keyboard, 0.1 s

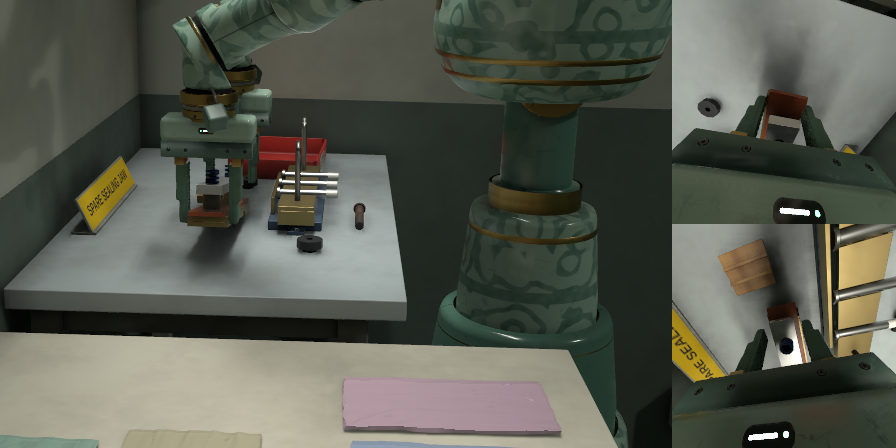R -142 341 1467, -1 100 0, 100 1 -3, 49. L -148 340 1244, 0 100 -1, -100 0 3, 50. Base. Camera 1202, 1 27 96, 100 -3 0

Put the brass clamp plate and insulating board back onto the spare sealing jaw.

R> z16 L> x10
